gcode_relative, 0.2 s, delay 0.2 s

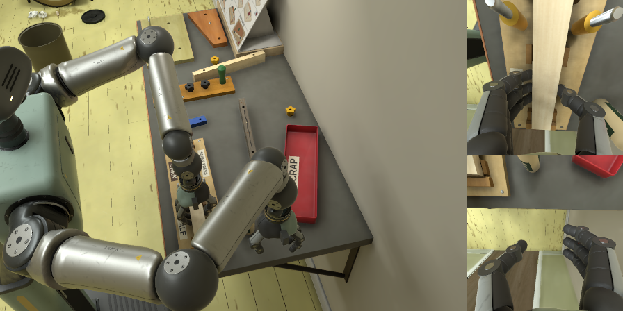R 562 -271 161, 0 2 -100, 100 -1 0, 60, tips 0 -39 145, 23 38 147, 0 38 147, -23 38 147. L 409 -40 46, 0 1 -100, 99 -10 0, 34, tips 0 26 144, 23 -26 146, 0 -26 146, -23 -26 146. Base. Camera 340 -758 1132, 17 63 -76, 95 -31 -5

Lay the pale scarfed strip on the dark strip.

T1 G91 G1 X0.0 Y0.0 Z0.0 A0.0 B0.0 C0.0 S60.5
T2 G91 G1 X0.3 Y0.2 Z0.2 A0.0 B0.0 C0.0 S19.3
T2 M100 (thumb) 0.0 1.1 1.1
T2 M100 (index) 0.0 -1.7 0.3
T2 M100 (middle) 0.0 -1.7 0.3
T2 M100 (ring) 0.0 -1.7 0.3
